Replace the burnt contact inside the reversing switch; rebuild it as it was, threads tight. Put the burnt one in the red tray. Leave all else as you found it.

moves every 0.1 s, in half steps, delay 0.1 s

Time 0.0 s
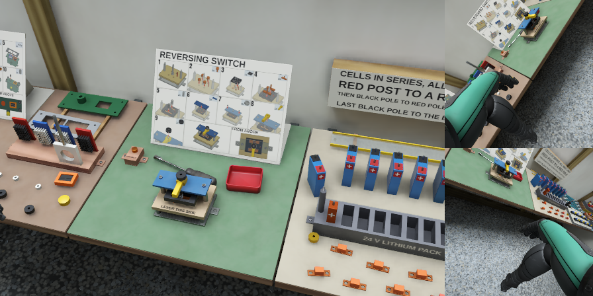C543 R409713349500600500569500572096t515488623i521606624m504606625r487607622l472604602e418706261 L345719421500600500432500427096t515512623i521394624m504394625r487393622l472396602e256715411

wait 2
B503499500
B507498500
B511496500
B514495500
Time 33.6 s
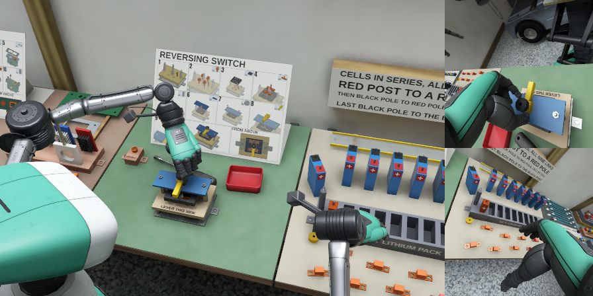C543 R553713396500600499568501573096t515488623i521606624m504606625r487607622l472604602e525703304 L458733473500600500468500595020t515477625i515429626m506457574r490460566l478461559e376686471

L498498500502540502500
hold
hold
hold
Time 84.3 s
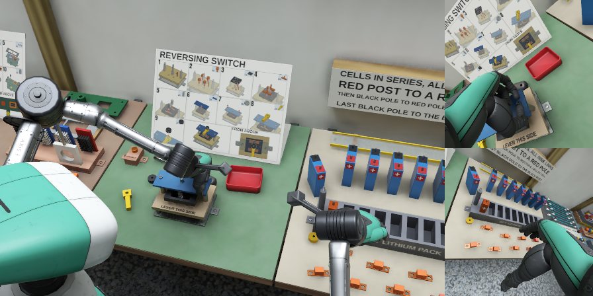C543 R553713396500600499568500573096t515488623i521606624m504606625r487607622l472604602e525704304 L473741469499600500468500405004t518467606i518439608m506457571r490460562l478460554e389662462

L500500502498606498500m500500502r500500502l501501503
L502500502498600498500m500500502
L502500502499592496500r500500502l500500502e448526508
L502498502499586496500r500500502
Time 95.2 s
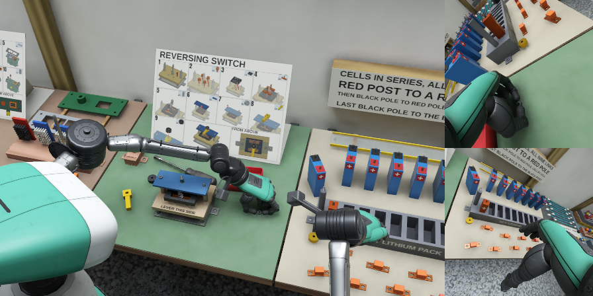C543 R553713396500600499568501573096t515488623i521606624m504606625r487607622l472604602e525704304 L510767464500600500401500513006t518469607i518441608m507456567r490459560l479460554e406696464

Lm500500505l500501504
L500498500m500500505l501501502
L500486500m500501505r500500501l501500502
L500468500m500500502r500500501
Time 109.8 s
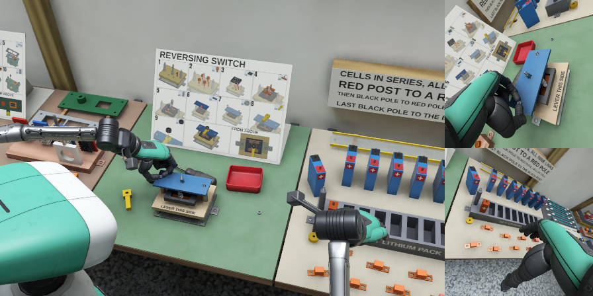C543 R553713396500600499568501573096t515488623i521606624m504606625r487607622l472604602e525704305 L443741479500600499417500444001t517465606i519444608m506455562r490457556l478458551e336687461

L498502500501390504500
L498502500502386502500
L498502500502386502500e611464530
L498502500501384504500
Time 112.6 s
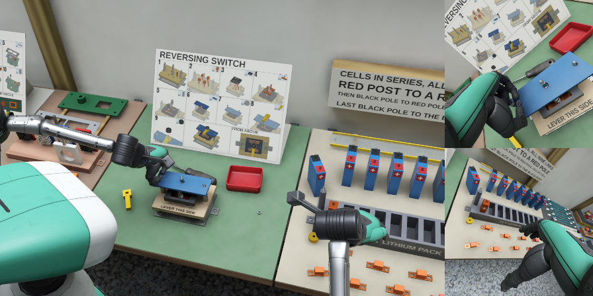C543 R553713397500600499568501573096t515488623i521606624m504606625r487607622l472604602e525704305 L443741478499600500467500406006t517468606i518438608m506456569r490458560l478459554e350677465

L499500504499604496500m500500502r500500502
L499500504499596496500l500500502
L502500502498592498500t501500501m500500502r500500502
L502500502500590498500m500500502r500500502l500500502
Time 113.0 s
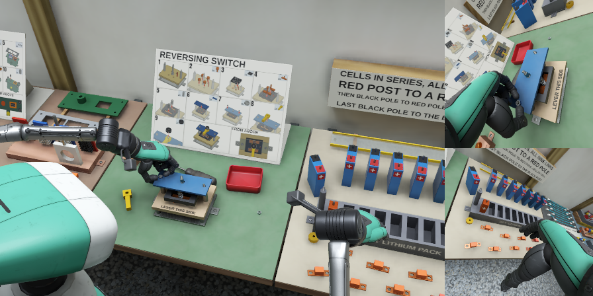C543 R553713396500600499568500573096t515488623i521606624m504606625r487607622l472604602e525704305 L443742479499600501407500462006t517468606i518438608m506456572r490458563l478460556e336686461

L502498502500590498500m500500502
L502498500498594498500r500501501
L502500498498600500500r500501501
L502500498500606500500l501501501
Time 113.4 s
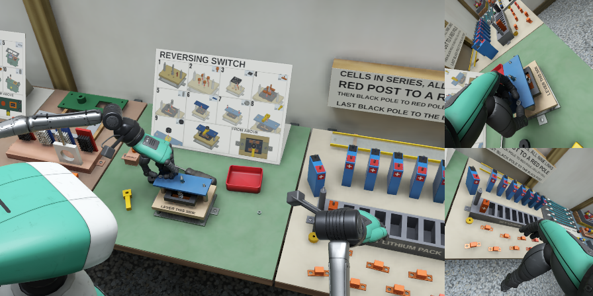C543 R553713396500600499568500573096t515488623i521606624m504606625r487607622l472604602e525704305 L443742478500600500404500527006t518468607i518438608m506457574r490459565l478460558e340687462

L502500498500612500500r500501501
L503498496500614500500e599492528
L503500496500614500500l500501501
L500498498502614500500
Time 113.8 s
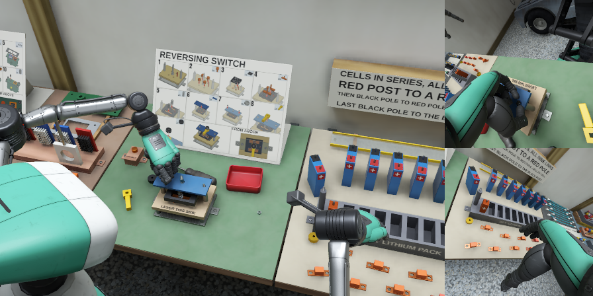C543 R553713397500600499568500573096t515488623i521606624m504606625r487607622l472604602e525704305 L444741477500600500452500588006t518468607i518438608m506457574r490460566l479461559e356686469

L498502498502614500500e598492506
L498500498502614500500e595482499
L496500499502610502500
L496500499502594502500l501500500e562492494
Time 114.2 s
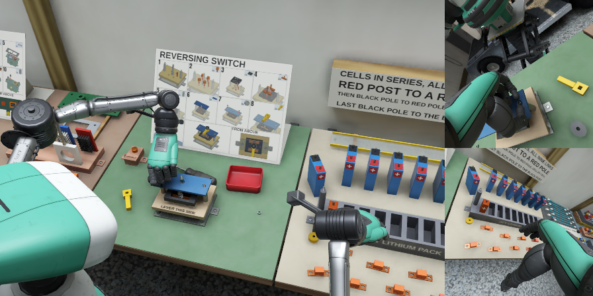C543 R553713396500600499568500573096t515488623i521606624m504606625r487607622l472604602e525704305 L444742477501600500530500595006t518468607i518438608m506457574r490460566l478461560e376684470

L498500502502574502500
L496500501502544502500
hold
hold
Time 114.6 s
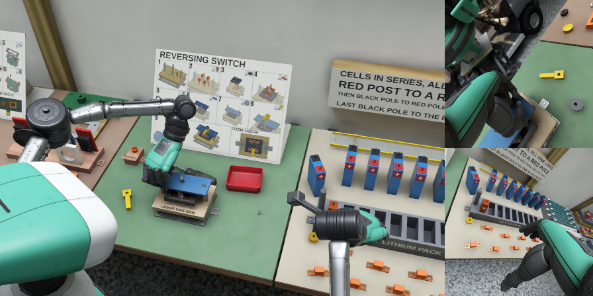C543 R553713396500600499568500573096t515488623i521606624m504606625r487607622l472604602e525704305 L443742477500600500568500573006t518468607i518438608m506457574r490460566l479461560e385683469

hold
Lt500495500i501505500
hold
L500498500i501506500
Lt500502499i501506499
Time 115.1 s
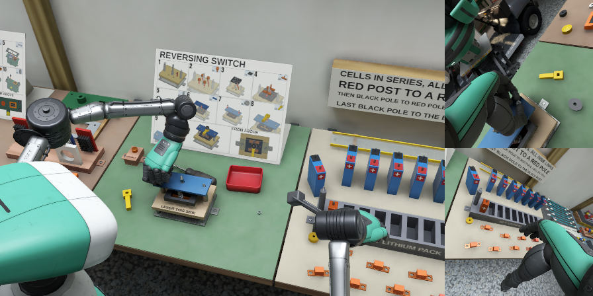C543 R553713396500600499568501573096t515488623i521606624m504606625r487607622l472604602e525704305 L443742477500600500568500573001t518465607i519442608m506457574r490460566l479461560e385683469

Li500501499
Lt500499498i500502498r500500499
Lt500496498i500504497m500500497r500500497l500500498
Lt501494497i501505497l501500497
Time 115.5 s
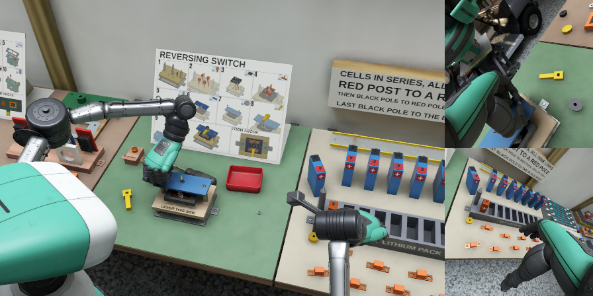C543 R553713396500600499568500573096t515488623i521606624m504606625r487607622l472604602e525704305 L443742477500600500568500573001t518466606i519444608m506457574r490460566l479461560e385683469

L500500500500490500500m500500497r500500497
L500500500500466500500i501507497m500500497r500500497l501499497
L500498500500438500500t500495498m500500497r500500497e469502505
L500498502500410500500m500500497r500500497l500500498
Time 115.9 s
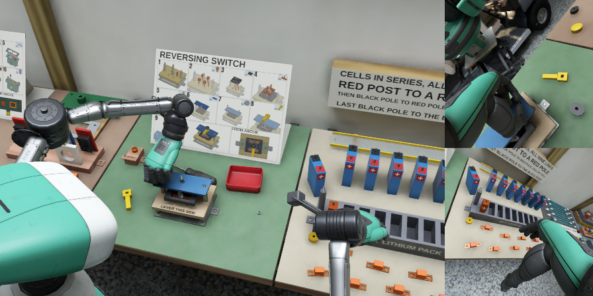C543 R553713396500600499568500573096t515488623i521606624m504606625r487607622l472604602e525704305 L443742477500600500556500583000t518465606i519444608m507456569r490460562l479461556e384684470

L500498502500394500500m500500497r500500497l500500498e424502504
L502498502500388500500
L502500502500386500500m500500497r500499498l500499498e406500495
L502500502500386498500
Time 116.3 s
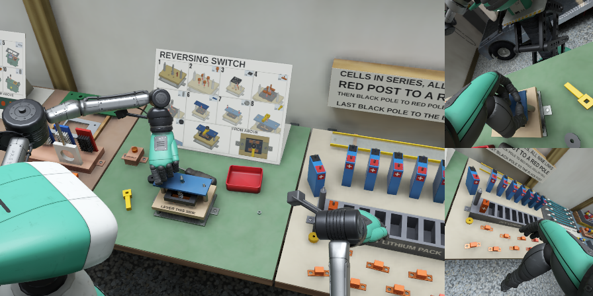C543 R553713396500600499568500573096t515488623i521606624m504606625r487607622l472604602e525704305 L443741477499600501495499600000t517465606i519444608m507456566r490460559l479460553e371684470

L500500502500386498500
L500500502500386498500m500499498r499499499l500499499e397504473
L500500502498388498500
L500500502498396498500
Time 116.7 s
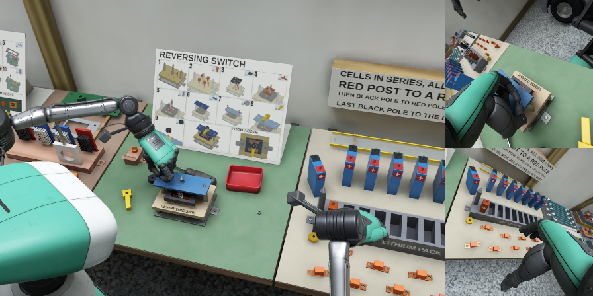C543 R553713396500600499568501573096t515488623i521606624m504606625r487607622l472604602e525704305 L444741477499600501424499565000t517465606i519444608m507456564r490459558l479459552e350685467

L500500502498402500500r500499499l500499499
L500500502500406500500
L500500502500408500500
L500500500500410500500r500498499
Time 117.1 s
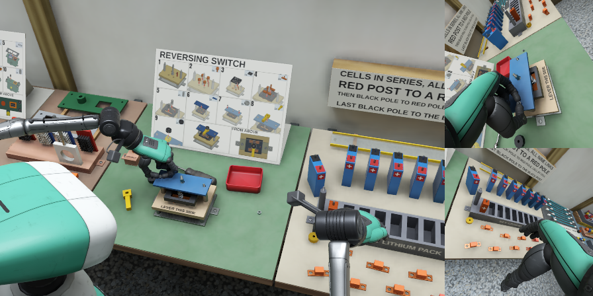C543 R553713396500600499568501573096t515488623i521606624m504606625r487607622l472604602e525704305 L443741478499600500400499490000t517465606i519444608m507455563r490458556l478458551e338687461

L498500500500408502500
L498500500500404502500
L498502500500396502500
L498502500500390502500
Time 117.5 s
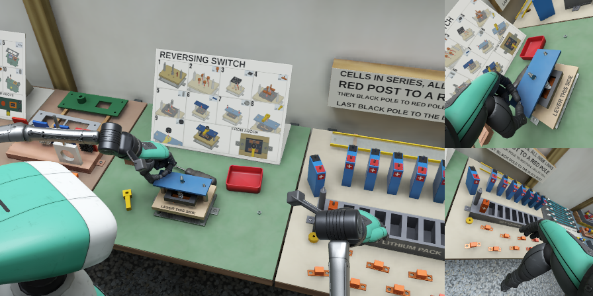C543 R553713396500600499568501573096t515488623i521606624m504606625r487607622l472604602e525704305 L443741479500600500428500430000t517465606i519444608m507455563r490457556l478458551e338686462

L498500500499386504500
L498502500499384504500
Re500500498 L498502500501384504500e618468521
L498500500501386504500
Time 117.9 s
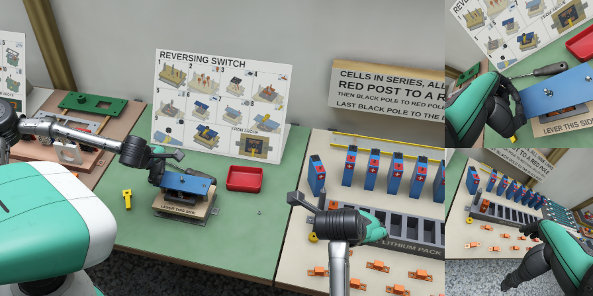C543 R553713396500600499568500573096t515488623i521606624m504606625r487607622l472604602e525704305 L443741478501600500500500400000t517465606i519445608m507455563r490457556l478458551e356681468

L498502500501386504500e609480504
Re500496498 L498502498499384504500e601462490
L498502498499384504500e590448480
L498502498500390502500e572466481
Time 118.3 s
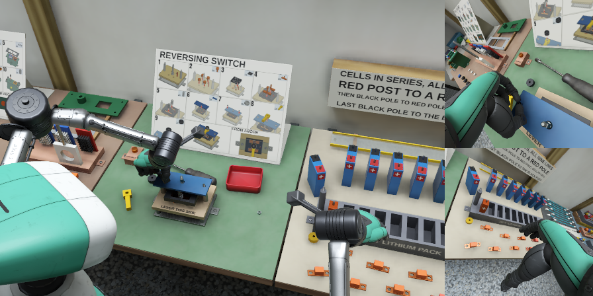C543 R553713396500600499568500573096t515488623i521606624m504606625r487607622l472604602e525703304 L443741478501600501565500424000t517465606i519445608m507455563r490457556l478458551e377675469

L500500498500408502500e553484486
L498502498498434502500e539482486
L500500500498464500500
hold
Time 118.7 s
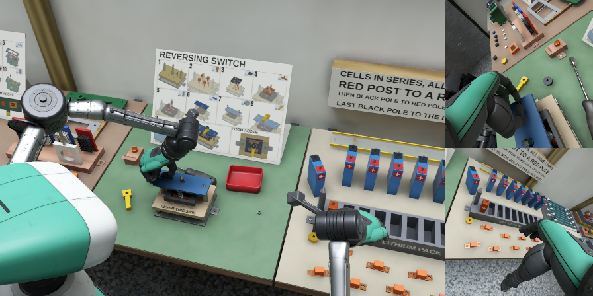C543 R553713396500600499568500573096t515488623i521606624m504606625r487607622l472604602e525703304 L443741477500600501598500481000t517465606i519445608m507455563r490457556l478458551e388669465

hold
hold
L500500500498502502500t501497499i501504497
L502500498498506502500t500499500i500501500
L500500498498526502500t500501500i500499500
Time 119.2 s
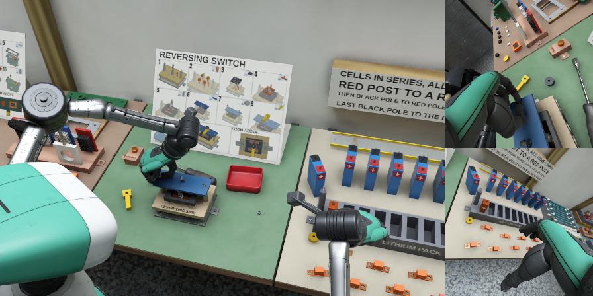C543 R553713396500600499568500573096t515488623i521606624m504606625r487607622l472604602e525703304 L443741477500600501599500484000t517465606i519445608m507455563r490457556l478458551e389668465

L500500500498550500500t500502500i500498500
L500500500498576500500t500503500i500497500e470478497
L500500500498596500500t500503500i500497500
L498498500500606500500i499495500m500501503r500502502l500501502
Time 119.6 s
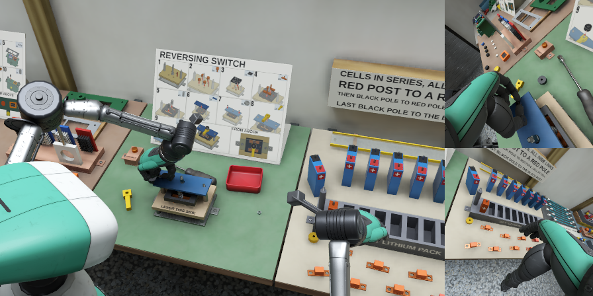C543 R553713397500600499568501573096t515488623i521606624m504606625r487607622l472604602e525703304 L443741478500600500588500453003t517467606i519443608m507455563r490457556l478458551e386666465

L498500500500606500500t501500500m500501507r500501504l500501503
L500500500498606500500m500502507r500502507l501502506e407524511
L500500502498608500500m500500506l501501503e393548511
L500498502500608498500m500500505r500500504l500500502e382566505
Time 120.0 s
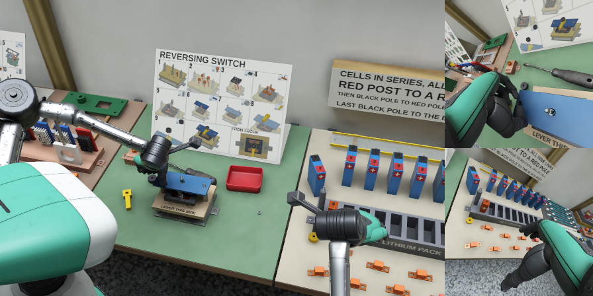C543 R553713396500600499568501573096t515488623i521606624m504606625r487607622l472604602e525703304 L443741478500600500532500405006t517468606i518438608m507457569r490458560l478459554e371666466

L500500502500606498500r500500502l500500502
L500500502500606498500i500501499r500500502
L502500502501606496500
L502500500499602496500r500501502l500500501
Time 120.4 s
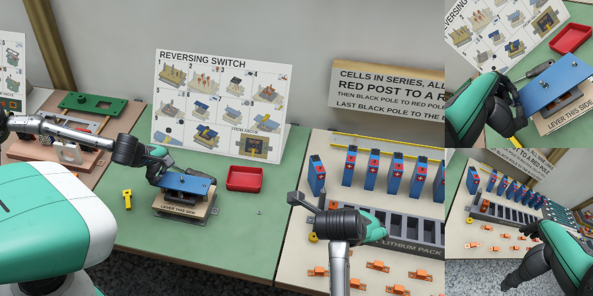C543 R553713396500600499568501573096t515488623i521606624m504606625r487607622l472604602e525703304 L443741478499600500457500410006t518468606i518438608m507457573r490459564l478460557e348678465

L502498502499598496500l500500501
L502498502498594498500
L501500504500590498500
L502500502500588498500l501501501
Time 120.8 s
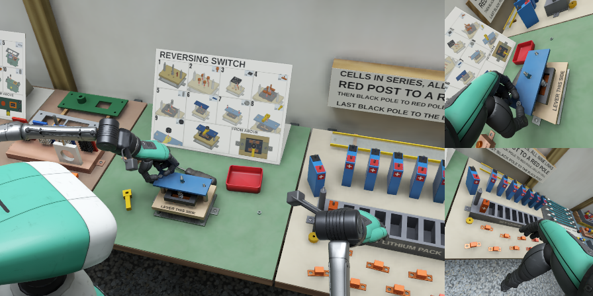C543 R553713396500600499568500573096t515488623i521606624m504606625r487607622l472604602e525703304 L443741478499600501412500452006t518468606i518438608m507457574r490460566l478460558e337686461

L500500502498590498500
L500498500498594500500
L502500500500598500500
L502500498500604498500
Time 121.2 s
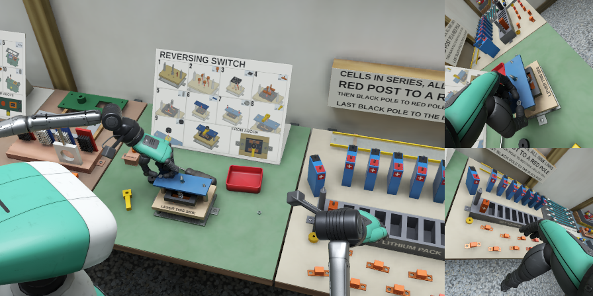C543 R553713396500600499568500573096t515488623i521606624m504606625r487607622l472604602e525703304 L443741478499600500403499523006t518468606i518438607m507457574r490460566l479461559e341686463

L503500496500608498500
L501498496500604500500
L500498498500586500500
L498500498500564500500
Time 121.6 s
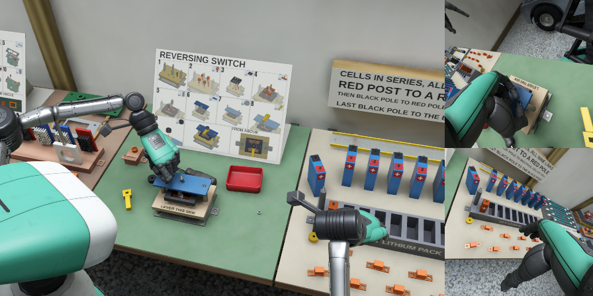C543 R553713396500600499568500573096t515488623i521606624m504606625r487607622l472604602e525703304 L444741478500600500437500578006t518468606i518438607m507457574r490460566l479461559e356686469

L498500500502536500500
hold
hold
hold
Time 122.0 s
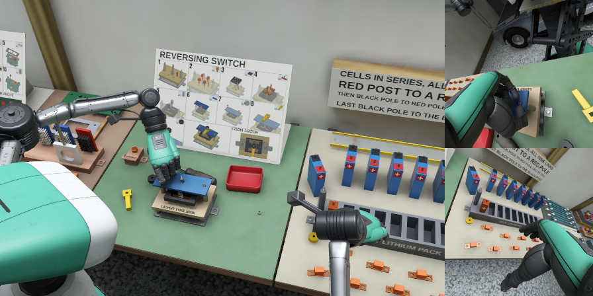C543 R553713396500600499568501573096t515488623i521606624m504606625r487607622l472604602e525703304 L444741477500600500472500596006t518468606i518438607m507457574r490460566l479461559e364686470

Lt500495500i501505500
hold
Li501505500
Li500505500
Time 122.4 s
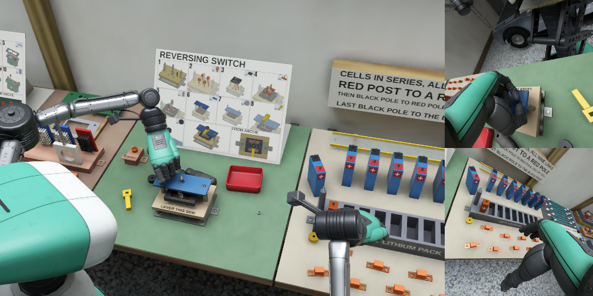C543 R553713396500600499568501573096t515488623i521606624m504606625r487607622l472604602e525703304 L444741477500600501472499596000t518464606i519442608m507457574r490460566l479461559e364686470

Lt500503500i499500500
Lt500501499i500502499r500500499l500500499
Lt500500499i500502498m500500497r500500497l500500497
Lt500498499i500503498
Lm500500497r500500497l500500497
Lt500498500m500500497r500500497
